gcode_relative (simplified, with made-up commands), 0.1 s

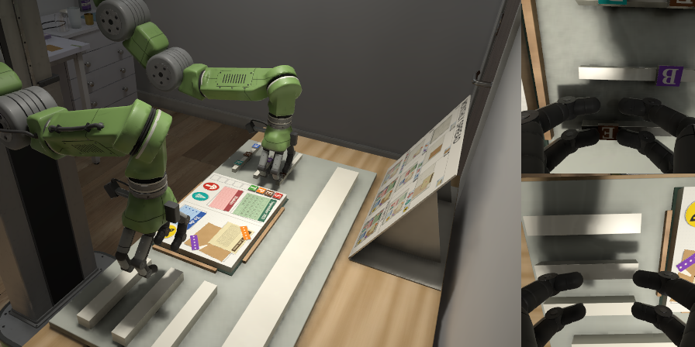R 548 -246 103, 0 0 -100, -1 100 0, 47, tips 18 -31 131, 18 32 131, -18 32 130, -18 -31 131. L 575 229 26, 0 0 -100, -1 100 0, 16, tips 19 17 131, 18 -15 131, -18 -16 131, -18 17 132. Base. Camera 946 -702 657, -35 77 -53, 90 43 5

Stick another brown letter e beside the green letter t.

T1 G91 G1 X0.0 Y0.0 Z0.0 A0.0 B0.0 C0.0 S47.3
T2 G91 G1 X0.0 Y0.0 Z0.0 A0.0 B0.0 C0.0 S13.8
T2 M100 (thumb) 0.0 1.6 -0.9
T2 M100 (index) 0.0 1.9 -2.0
T2 M100 (middle) 0.0 1.9 -1.6
T2 M100 (ring) 0.0 -3.5 -1.5
